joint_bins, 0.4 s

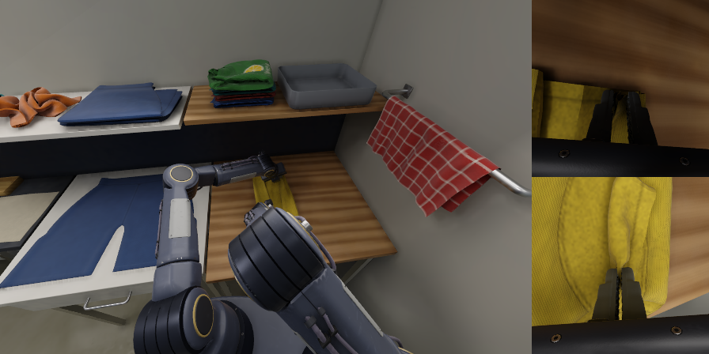R joints -74 67 -37 101 -6 44 29, 386 28 796, 23 -38 -90, 33 -84 44, 3. L joints 24 73 52 72 -98 43 80, 712 128 786, 57 -16 -81, 34 -85 41, 13. Torso joints 454. Base. Head 14 46. Camera 51 22 1469, 67 17 -72, 25 -97 0

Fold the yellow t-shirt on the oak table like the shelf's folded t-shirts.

127 127 128 126 128 131 128 38 129 127 129 128 130 129 126 36 128 128 128 128 128 128
